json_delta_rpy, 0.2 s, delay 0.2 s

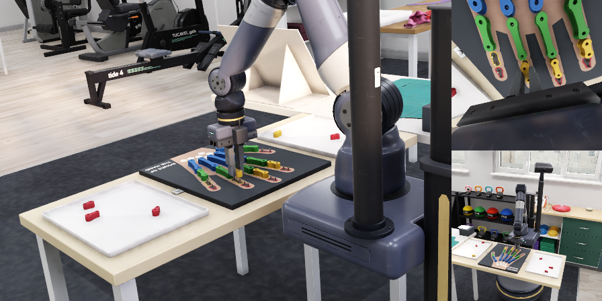R 393 91 844, 0 0 -100, -12 -99 0, 12. Base. Camera -728 968 1375, 75 -57 -32, -63 -77 -10

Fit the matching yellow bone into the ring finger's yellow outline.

{"arm": {"position": {"x": -0.4, "y": 0.0, "z": -6.5}, "grip": 0.00}}
